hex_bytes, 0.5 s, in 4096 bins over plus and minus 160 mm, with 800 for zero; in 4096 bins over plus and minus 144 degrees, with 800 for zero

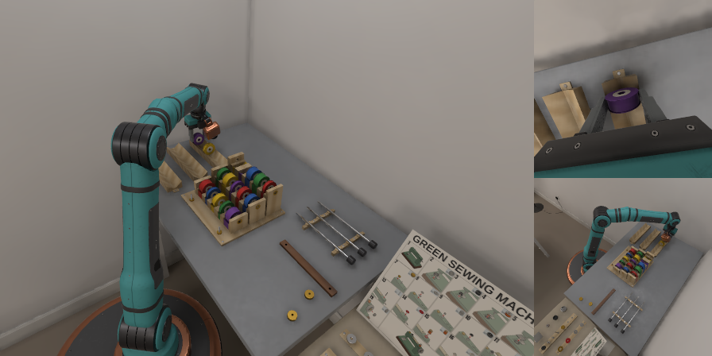R -276 761 1285, -8 99 11, 79 0 61, 55. Camera 811, 4 61 79, 100 -6 0

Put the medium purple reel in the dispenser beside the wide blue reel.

7F1801557802800800974
